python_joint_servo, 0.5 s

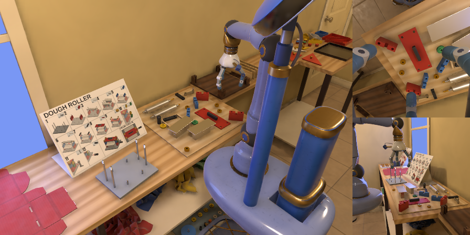R joints 11 -7 -16 109 -2 78 -61, 342 -155 270, 0 0 -100, 83 56 0, 99, tips 0 -61 147, 48 28 147, -48 28 147. Torso joints 517. Base. Camera -395 796 909, 62 -53 -58, -66 -75 -1
arm.servo_j([0.192, -0.117, -0.284, 1.902, -0.030, 1.353, -1.066])
arm.gripper.move(0.099)
arm.move_thumb(0.000, -0.061, 0.147)
arm.move_index(0.048, 0.028, 0.147)
arm.move_middle(-0.048, 0.028, 0.147)
torso.move(0.517)
base.move(0.000, 0.000, 0.000)

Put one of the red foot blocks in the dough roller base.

arm.servo_j([0.298, 0.038, -0.353, 2.045, 0.015, 1.056, -0.483])
arm.gripper.move(0.061)
arm.move_thumb(0.000, -0.046, 0.147)
arm.move_index(0.029, 0.017, 0.147)
arm.move_middle(-0.029, 0.017, 0.147)
